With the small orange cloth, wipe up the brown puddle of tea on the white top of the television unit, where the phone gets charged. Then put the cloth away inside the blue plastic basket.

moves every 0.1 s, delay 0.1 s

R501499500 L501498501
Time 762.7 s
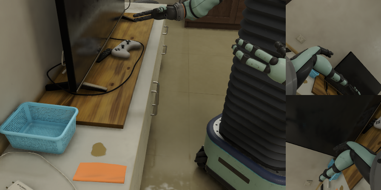C534 R504578489438483423424540552081t513490603i518589604m503590605e607543537 L557556376469482593593516534081t513510603i518411604m503411605e660545352

Rm500499500
Ri498500500m500484499 L500499500
R500498501i496500500m500463488 L500499500
Ri496500500m501452468
Ri497500500m502462462
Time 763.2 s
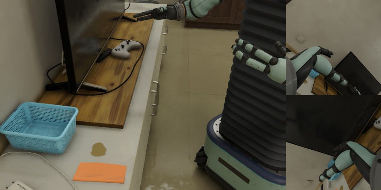C534 R504577489438483423424540552074t513490603i515589604m503564600e607543537 L557556376469482593593516534081t513510603i518411604m503411605e659545352

Rm502482471
Rm501495487
Rm500498494
Rm500500496
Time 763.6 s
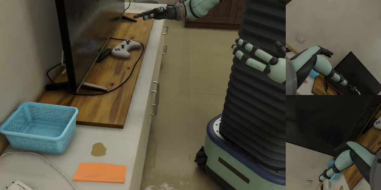C534 R504577489438483423424540552061t513490603i513589604m505537566e607543537 L557556376469482593593516534081t513510603i518411604m503411605e659545352

R499501493502499500500t500506501i499495501
R495505482506496500500t500511501i499489501
R491508471511493500500t500512501i500488501
R489511462514492500500t500513500i500487500
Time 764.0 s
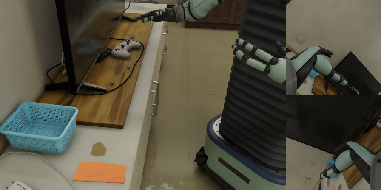C534 R503579483442488420422537551049t513497604i512581605m505537563e606545535 L557556376469482593593516534081t513510603i518411604m503411605e659545352

R488512458516491500500t500512500i500488500
R488512456516490500500t500512500i500489500
R488512456516490499500t500511500i500490500m500500499
R488512456517491499500t500502500i500498500
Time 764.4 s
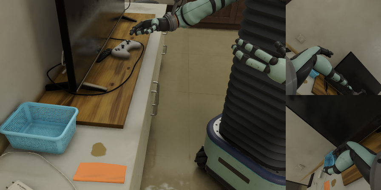C534 R497587461455510411414524546026t513512605i513566605m505537563e599555519 L557556376469482593593516534081t513510603i518411604m503411605e660545352

R488512456516491500500t500501500i500496500
R488512456516491500500t501514497i502485497m500500498e480512465
R487512456516491499500t500501500i500501500m500500501e477510469
R487512456516491499500i500504500e473508471
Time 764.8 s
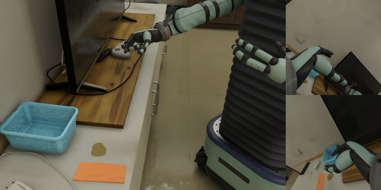C534 R493593443466530411409514539016t513519604i514557604m505537561e594559507 L557556375469482593593516534081t513510603i518411604m503411605e660545352

R488512456517490499500e470506474
R488512455517490500500e467504476
R487512455516491500500e464502476
R487511456516491499500e463499473
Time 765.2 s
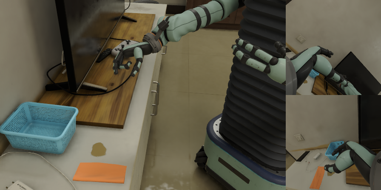C534 R488600423479551417404506528024t513514605i513565605m505537563e581562495 L557556375469482593593516534081t513510603i518411604m503411605e660545352

R487511456516491499500e461496471
R488511455516491500500e461492467
R488511458514493500500
R490510462509495500500
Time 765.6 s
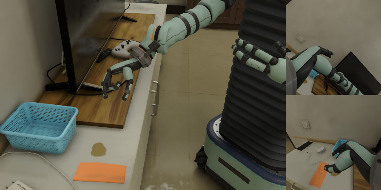C534 R482607403490570429401500515024t513514605i513565605m505537563e565560482 L557556375469482593593516534081t513510603i518411604m503411605e660545352

R492508469505497500500e473486472
R494505477e478487479
R496502487
R499500495
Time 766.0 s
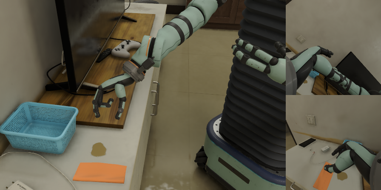C534 R479611390492574434401499511024t513514605i513565605m505537563e553554468 L557556375469482593593516534081t513510603i518411604m503411605e660545352

hold
hold
hold
hold
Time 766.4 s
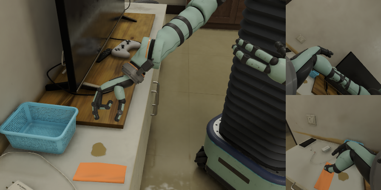C534 R479611389492574434401500511024t513514605i513565605m505537563e553554467 L557556375469482593593516534081t513510603i518411604m503411605e660545352

hold
R501497502
R501496502
hold
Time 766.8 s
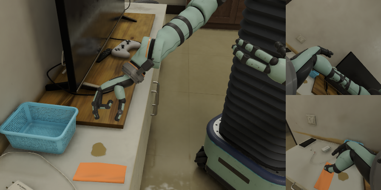C534 R479611389492574434401500511024t513514605i513565605m505537563e553554468 L557556375469482593593516534081t513510603i518411604m503411605e660545352

hold
hold
R501501501 L500501501
R501509502500500499500e498510500 L501508501e497504492
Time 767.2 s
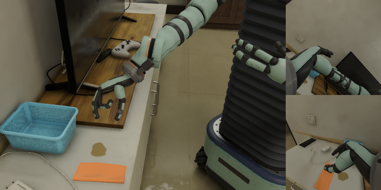C534 R479611389492574434401500511024t513514605i513565605m505537563e553554468 L557556375469482593593516534081t513510603i518411604m503411605e660545352

R502517502e499524502 L501516501e498511486
R501524501e501532502 L500522500501500499500e497518485
R500527500500500500500e500531500 L499526500e496520487
R501525501e500531500 L500524501e496520488
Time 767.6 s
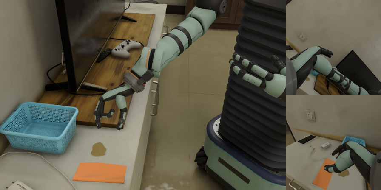C534 R480621390493575434401501512024t513514605i513565605m505537563e554562468 L557565375469482593593515534081t513510603i518411604m503411605e659549348

R501519501500500500500e501531502 L501519501e498520489
R500517501e499531503 L501518501e498520489
R500517501e496531506 L500518501e498520489
R500517501e493531508 L500517501e498520489
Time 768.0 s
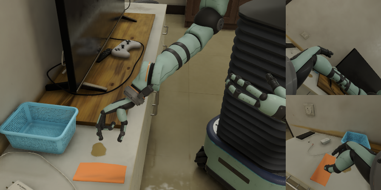C534 R480631390493575434401501512024t513514605i513565605m505537563e554577469 L557575376469482593593515534081t513510603i518411604m503411605e659558343

R500517500e491530509 L501517501e498519488
R499516500e488530511 L501516501e497519487
R499512500499500501500e485530513 L500512501e497518486
R499505499e482527515 L500507501499500501500e498514485
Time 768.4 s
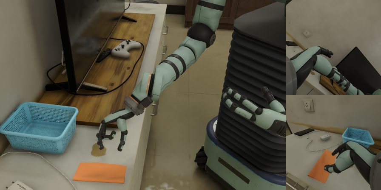C534 R480639390493575434401501512024t513514605i513565605m505537563e551590474 L557583376469482593593515534081t513510603i518411604m503411605e658567337

R499497499e482513512 L500499501e497505489
Re488501506 Le497499496
R500496501499500501500
hold
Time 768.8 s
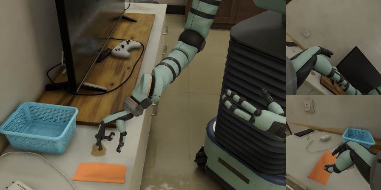C534 R479638390492575434401500512024t513514605i513565605m505537563e545597479 L557584376469483593593516534081t513510603i518411604m503411605e658569333

hold
R492511493e483495492
R484520487e474491482
R484522489
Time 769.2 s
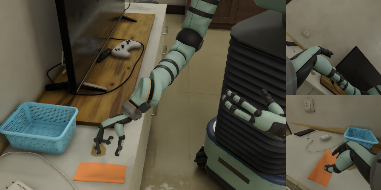C534 R477642387492574434401500512024t513514605i513565605m505537563e542596478 L557584376469483593593516534081t513510603i518411604m503411605e658569333

R489521492 L501499501
R494518496
R498513499
R500509500
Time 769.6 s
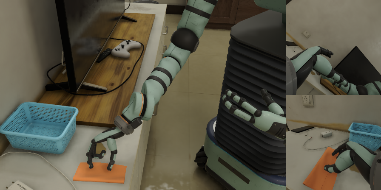C534 R472651384492574434401500512024t513514605i513565605m505537563e537593470 L557584376469482593593516534081t513510603i518411604m503411605e658569333

R501506501
R501503501
hold
Rt498499500
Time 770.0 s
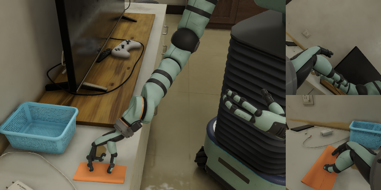C534 R472653384492574433401500512024t515515604i513565605m505537563e537593468 L557584376469483593593516534081t513510603i518411604m503411605e658569333

R500501501t498503500i500498500
Rt498505500i499496500
hold
hold
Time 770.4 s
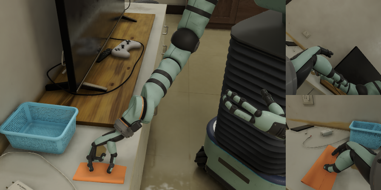C534 R472653384492574433401500512022t515516605i513564605m505537563e537593468 L557584376469482593593516534081t513510603i518411604m503411605e658569333

Rt498505500i500496500
hold
Rt498504500i500495500
Rt498505500
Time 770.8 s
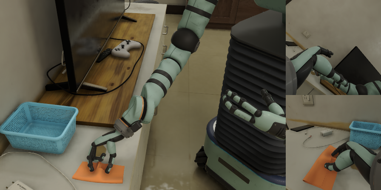C534 R472653384492574433401500512017t515520605i513562605m505537563e537593467 L557584376469482593593516534081t513510603i518411604m503411605e658569333

Rt498505500i500495500
Rt497505500i499495500
Rt497505500i499495500
Rt497506500i499494500
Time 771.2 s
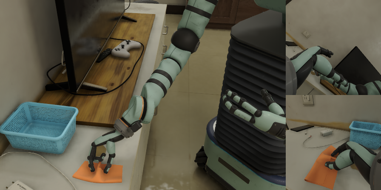C534 R472653384492574433401499512012t515523605i513560606m505537563e537593467 L557584376469482593593516534081t513510603i518411604m503411605e658569333

Rt498507499i500493499
Rt498507499i500493499
Rt498507499i500493499
hold
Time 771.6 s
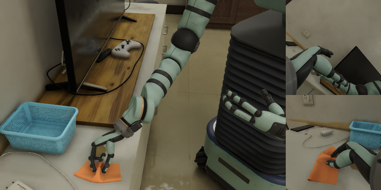C534 R472653384492574433401499512004t515530605i513555605m505537563e537593467 L557584376469482593593516534081t513510603i518411604m503411605e658569333

Rt498505500i500495500
Rt498504500i500495500
Rt498505500i500495500
Rt498506500i500494500
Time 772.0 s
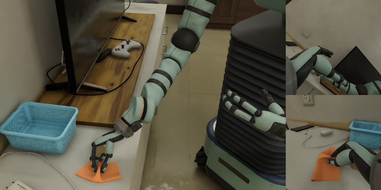C534 R472653384492574433401499512000t515534605i514551606m505537563e537593467 L557584376469482593593516534081t513510603i518411604m503411605e658569333

Rt498506499i500494500
Ri500493499
Ri501492498
Rt500518494i503483494m500500499
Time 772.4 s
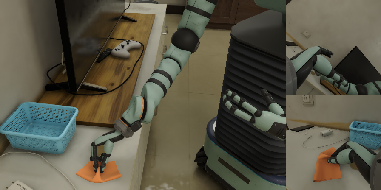C534 R472653384492574433401499512000t514536606i513548607m505537563e537593467 L557584376469482593593516534081t513510603i518411604m503411605e658569333

Rt502530486i505471486m500500497
Rt504540477i507463476
Rm500500497
Rm500500497
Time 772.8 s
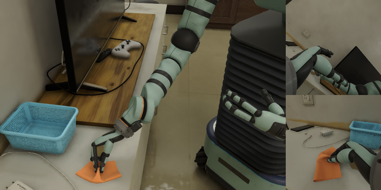C534 R472653384492574433401500512000t515537605i514548607m505537560e537593467 L557584376469482593593516534081t513510603i518411604m503411605e658569333

hold
Rm500500497
hold
Rm500500497
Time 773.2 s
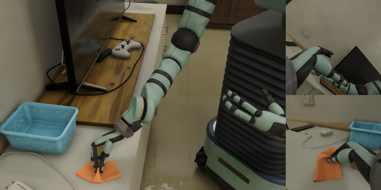C534 R472653384492574433401499512000t515538605i514548607m505537557e537593467 L557584376469482593593516534081t513510603i518411604m503411605e658569333

hold
R501501502m500500498
Rm500500498
Rm500500498
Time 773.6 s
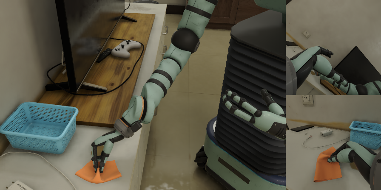C534 R472653384492574433401499512000t514538605i514548607m505537555e537593467 L557584376469482593593516534081t513510603i518411604m503411605e658569333

Rm500500498
hold
hold
hold
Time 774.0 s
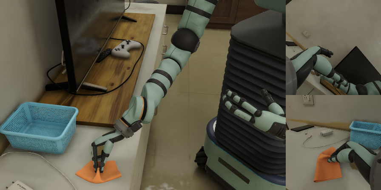C534 R472653384492574433401499512000t514538605i514548607m505538553e537593467 L557584376469482593593516534081t513510603i518411604m503411605e658569333

hold
hold
hold
hold
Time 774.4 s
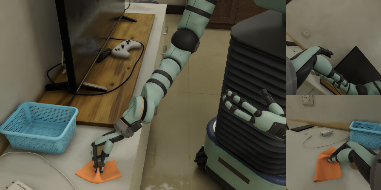C534 R472653384492574433401499512000t514538605i514548607m505538553e537593467 L557584376469482593593516534081t513510603i518411604m503411605e658569333

hold
hold
hold
hold
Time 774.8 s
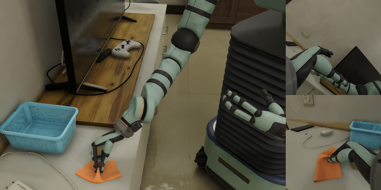C534 R472653384492574433401499512000t514538605i514548607m505538553e537593467 L557584376469482593593516534081t513510603i518411604m503411605e658569333

hold
hold
hold
hold
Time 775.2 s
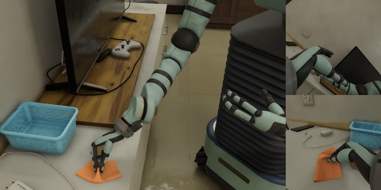C534 R472653384492574433401499512000t514538605i514548607m505538553e537593467 L557584376469482593593516534081t513510603i518411604m503411605e658569333

hold
hold
hold
hold
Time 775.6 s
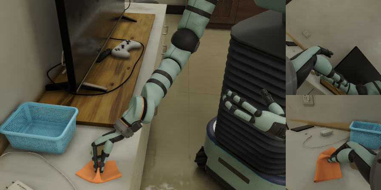C534 R472653384492574433401499512000t514538605i514548607m505538553e537593467 L557584376469482593593516534081t513510603i518411604m503411605e658569333

hold
hold
hold
hold
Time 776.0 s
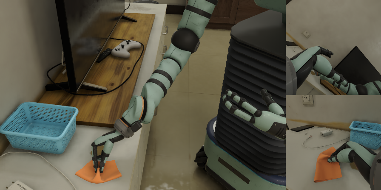C534 R472653384492574433401499512000t514538605i514548607m505538553e537593467 L557584376469482593593516534081t513510603i518411604m503411605e658569333

hold
hold
hold
hold
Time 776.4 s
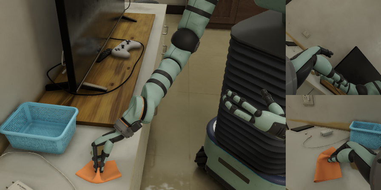C534 R472653384492574433401499512000t514538605i514548607m505538553e537593467 L557584376469482593593516534081t513510603i518411604m503411605e658569333

hold
hold
hold
hold
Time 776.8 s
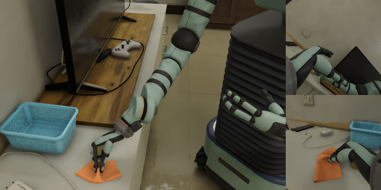C534 R472653384492574433401499512000t514538605i514548607m505538553e537593467 L557584376469482593593516534081t513510603i518411604m503411605e658569333

hold
hold
hold
hold
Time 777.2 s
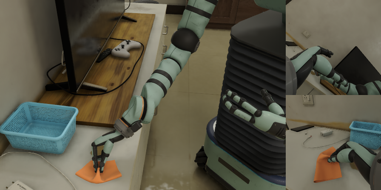C534 R472653384492574433401499512000t514538605i514548607m505538553e537593467 L557584376469482593593516534081t513510603i518411604m503411605e658569333

hold
hold
hold
hold
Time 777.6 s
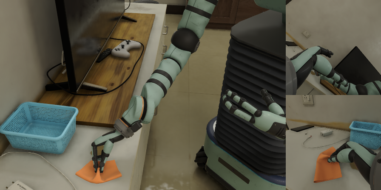C534 R472653384492574433401499512000t514538605i514548607m505538553e537593467 L557584376469482593593516534081t513510603i518411604m503411605e658569333

hold
hold
hold
hold
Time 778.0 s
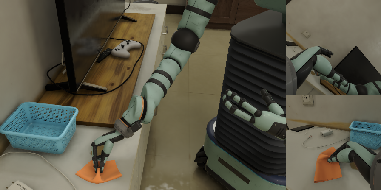C534 R472653384492574433401499512000t514538605i514548607m505538553e537593467 L557584376469482593593516534081t513510603i518411604m503411605e658569333

hold
hold
hold
hold
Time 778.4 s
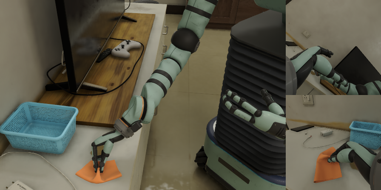C534 R472653384492574433401499512000t514538605i514548607m505538553e537593467 L557584376469482593593516534081t513510603i518411604m503411605e658569333

hold
hold
hold
hold
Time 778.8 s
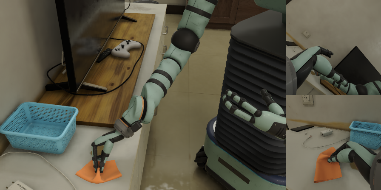C534 R472653384492574433401499512000t514538605i514548607m505538553e537593467 L557584376469482593593516534081t513510603i518411604m503411605e658569333

hold
R502500507
R503499513
R505499520
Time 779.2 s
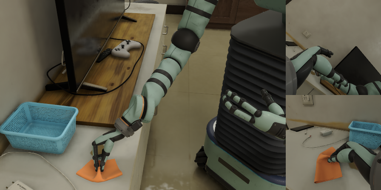C534 R473653385492574434401499512000t514538605i514548607m505538553e537593469 L557584376469482593593516534081t513510603i518411604m503411605e658569333

R507499525
R507499527i508463476
R507499526
R506499527
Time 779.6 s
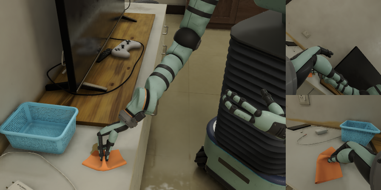C534 R475653396492574434401500512000t514538605i513548607m505538553e540596479 L557584376469482593593516534081t513510603i518411604m503411605e658569333

R504499526e500499525
R498499522e495497519
R492499517t505536480i508465479
R485499512t503529486i506471485m500501499
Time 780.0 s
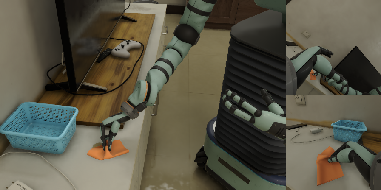C534 R474653406492574434401500512000t514538605i513548607m505538553e541596490 L557584376469482593593516534081t513510603i518411604m503411605e658569333

R478499508t502521491i504479491
R475499503
R476499499
R481499495
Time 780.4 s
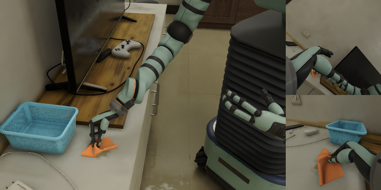C534 R466653408492574433401500512000t513537605i513548607m505539552e535594490 L557584376469483593593516534081t513510603i518411604m503411605e658569333

R488499490m500499500
R498499488t502521491
R507499487t502524490i504477490
R516499489t502526489i505475489
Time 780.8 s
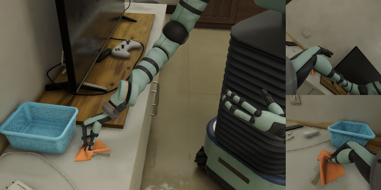C534 R462653403492574434401500512000t513537605i513548607m505538552e531592484 L557584376469482593593516534081t513510603i518411604m503411605e658569333

R523499492t503529486i506472486
R526499498t502525489i504475488
R526499502t503529487i506472486e515506509
R521499507t504532484i507469483e511504512
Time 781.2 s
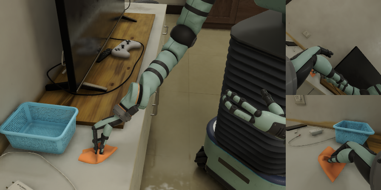C534 R471653401492574434401500512000t513538605i513548607m505538552e538595484 L557584376469482593593516534081t513510603i518411604m503411605e658569333

R513499511t504535481i507466480e509502512
R504499513t505538478i508463477e502500510
R494499513t505536480i508465479e495498508
R484499511t504533483i507468482
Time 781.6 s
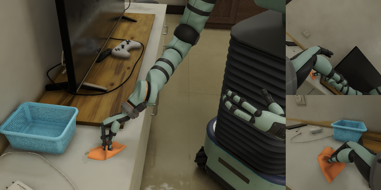C534 R475653406492574434401500512000t513538605i513548607m505538552e541596490 L557584376469482593593516534081t513510603i518411604m503411605e658569333

R478499509t503525489i505474488m500500499
R475499504t502524490i504476489
R476499499t503525489i505475488
R480499494t503527488i505473487m500500501
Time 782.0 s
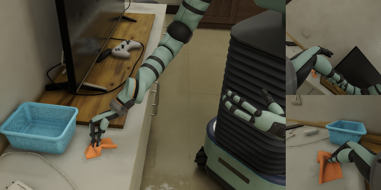C534 R464653408492574434401500512000t514538605i514548607m505538552e533593489 L557584376469483593593516534081t513510603i518411604m503411605e658569333

R487497491t502524490i504476489
R494489494t502523490i504477490
R498478497t502521491i504479491
R499468500
